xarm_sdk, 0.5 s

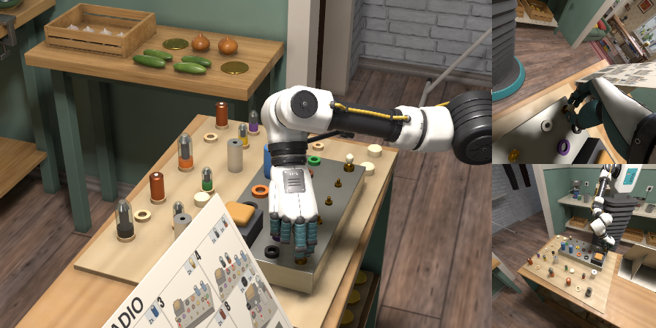R 496 -284 96, 1 -1 -100, 10 99 -1, 16, tips 15 32 125, 24 62 126, 7 63 125, -10 40 66, -21 39 59. Base. Camera 799 662 882, -18 -83 -53, -98 22 0
arm.set_servo_cartesian([496.4, -283.9, 96.3, -179.6, 0.6, 174.1])
arm.set_gripper_position(138)
arm.move_thumb(15.0, 31.5, 124.6)
arm.move_index(23.9, 61.6, 125.6)
arm.move_middle(6.5, 62.6, 125.1)
arm.move_ring(-9.7, 40.4, 66.2)
arm.move_little(-21.0, 39.2, 59.4)
base.move(0.0, 0.0, 0.0)

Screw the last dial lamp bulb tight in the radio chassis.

arm.set_servo_cartesian([495.5, -282.8, 97.0, -180.2, -0.1, 186.3])
arm.set_gripper_position(73)
arm.move_thumb(14.8, 35.0, 124.0)
arm.move_index(23.7, 58.6, 124.8)
arm.move_middle(6.1, 55.7, 125.2)
arm.move_ring(-9.8, 40.5, 65.4)
arm.move_little(-20.8, 39.2, 59.3)
base.move(0.0, 0.2, 0.0)
